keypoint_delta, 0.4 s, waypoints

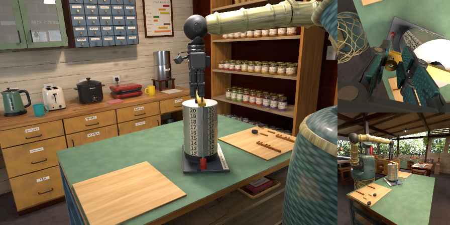R 97 189 934, -1 100 0, -2 0 100, 22. Camera 529, -2 27 96, 100 6 0

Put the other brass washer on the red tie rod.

R501509499500500507501500494
